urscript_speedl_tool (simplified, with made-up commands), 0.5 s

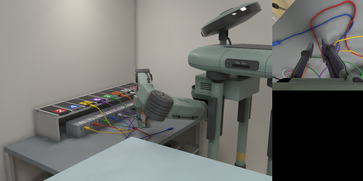R 28 517 1426, 0 100 0, -96 1 -27, 24. Base. Camera 570, 0 23 97, 100 2 0

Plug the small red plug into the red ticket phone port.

speedl(in_tool([-0.057, 0.017, 0.001, -0.01, 0.00, -0.63]), a=5)
rq_move(205)
set_base([0.000, 0.000, 0.000])
